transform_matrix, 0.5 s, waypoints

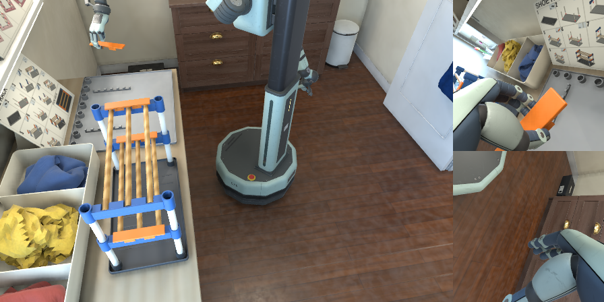R -96 -347 558, -15 -52 -84, 96 12 -25, 81, tips 13 -10 103, 18 89 104, 3 90 105, -11 90 102. L 465 562 1136, 1 0 -100, 37 -93 0, 25, tips 12 -19 104, 20 -57 105, 5 -57 105, -8 -35 47. Base. Camera -670 1298 1854, 39 -55 -74, -82 -57 0
right matrix: -0.235 0.960 -0.151 -0.096 0.844 0.124 -0.522 -0.347 -0.482 -0.250 -0.840 0.558; gripper: 0.081; thumb: 0.013 -0.010 0.103; index: 0.018 0.089 0.104; middle: 0.003 0.090 0.105; ring: -0.011 0.090 0.102
left matrix: 0.929 0.370 0.007 0.465 0.370 -0.929 0.001 0.562 0.007 0.002 -1.000 1.136; gripper: 0.025; thumb: 0.012 -0.019 0.104; index: 0.020 -0.057 0.105; middle: 0.005 -0.057 0.105; ring: -0.008 -0.035 0.047
base: 0.000 0.000 0.000

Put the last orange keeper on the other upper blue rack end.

right matrix: -0.234 0.960 -0.151 -0.096 0.844 0.124 -0.522 -0.347 -0.482 -0.250 -0.840 0.558
left matrix: 0.962 0.273 0.015 0.460 0.273 -0.962 0.001 0.611 0.015 0.003 -1.000 1.200; gripper: 0.010; thumb: 0.016 -0.046 0.094; index: 0.018 -0.043 0.101; middle: 0.004 -0.045 0.100; ring: -0.008 -0.035 0.048
